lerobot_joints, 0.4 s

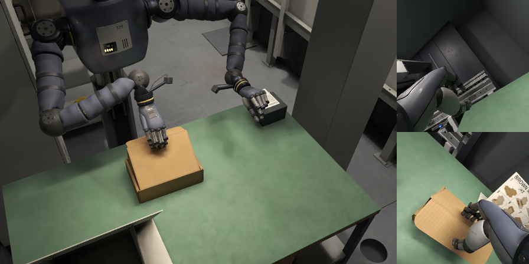R joints 62 19 -73 114 34 -104 80, 474 -2 164, -7 0 -100, 100 -2 -7, 59, tips 15 13 124, 21 88 126, 4 88 125, -12 85 121, -28 88 109. L joints 36 76 -69 111 -57 -42 131, 582 360 182, 81 -4 -59, -59 3 -81, 14, tips 15 -26 125, 15 -67 125, 6 -43 74, -10 -40 66, -22 -39 60. Torso joints 805. Base. Camera 1371 -330 1150, -61 34 -71, 49 87 0
{"right_j1.pos": 62.4, "right_j2.pos": 18.7, "right_j3.pos": -72.8, "right_j4.pos": 114.4, "right_j5.pos": 34.4, "right_j6.pos": -103.9, "right_j7.pos": 80.2, "right_grip.pos": 62, "right_thumb_x.pos": 15.0, "right_thumb_y.pos": 13.4, "right_thumb_z.pos": 124.4, "right_index_x.pos": 21.0, "right_index_y.pos": 87.9, "right_index_z.pos": 125.6, "right_middle_x.pos": 3.7, "right_middle_y.pos": 87.7, "right_middle_z.pos": 125.2, "right_ring_x.pos": -12.5, "right_ring_y.pos": 85.4, "right_ring_z.pos": 121.4, "right_little_x.pos": -27.7, "right_little_y.pos": 88.1, "right_little_z.pos": 109.0, "left_j1.pos": 36.1, "left_j2.pos": 76.2, "left_j3.pos": -69.4, "left_j4.pos": 110.6, "left_j5.pos": -56.8, "left_j6.pos": -42.4, "left_j7.pos": 130.5, "left_grip.pos": 14, "left_thumb_x.pos": 15.0, "left_thumb_y.pos": -26.4, "left_thumb_z.pos": 124.6, "left_index_x.pos": 15.5, "left_index_y.pos": -67.1, "left_index_z.pos": 125.4, "left_middle_x.pos": 6.3, "left_middle_y.pos": -43.5, "left_middle_z.pos": 74.0, "left_ring_x.pos": -10.0, "left_ring_y.pos": -40.0, "left_ring_z.pos": 65.9, "left_little_x.pos": -21.6, "left_little_y.pos": -39.2, "left_little_z.pos": 59.7, "t1.pos": 804.9, "forward.pos": 0.0, "left.pos": 0.0, "turn_left.pos": 0.0}

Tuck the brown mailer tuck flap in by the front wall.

{"right_j1.pos": 61.1, "right_j2.pos": 20.5, "right_j3.pos": -82.8, "right_j4.pos": 119.4, "right_j5.pos": 15.7, "right_j6.pos": -101.2, "right_j7.pos": 86.7, "right_grip.pos": 60, "right_thumb_x.pos": 15.1, "right_thumb_y.pos": 9.6, "right_thumb_z.pos": 124.3, "right_index_x.pos": 21.6, "right_index_y.pos": 83.4, "right_index_z.pos": 124.6, "right_middle_x.pos": 3.7, "right_middle_y.pos": 83.4, "right_middle_z.pos": 125.2, "right_ring_x.pos": -12.5, "right_ring_y.pos": 83.4, "right_ring_z.pos": 121.7, "right_little_x.pos": -27.6, "right_little_y.pos": 85.3, "right_little_z.pos": 109.0, "left_j1.pos": 36.2, "left_j2.pos": 76.1, "left_j3.pos": -69.4, "left_j4.pos": 110.5, "left_j5.pos": -56.8, "left_j6.pos": -42.3, "left_j7.pos": 130.5, "left_grip.pos": 15, "left_thumb_x.pos": 15.0, "left_thumb_y.pos": -26.2, "left_thumb_z.pos": 124.7, "left_index_x.pos": 15.3, "left_index_y.pos": -67.5, "left_index_z.pos": 125.5, "left_middle_x.pos": 6.2, "left_middle_y.pos": -43.7, "left_middle_z.pos": 73.3, "left_ring_x.pos": -10.0, "left_ring_y.pos": -40.0, "left_ring_z.pos": 66.0, "left_little_x.pos": -21.4, "left_little_y.pos": -39.3, "left_little_z.pos": 59.8, "t1.pos": 804.7, "forward.pos": -0.1, "left.pos": 0.0, "turn_left.pos": 0.0}
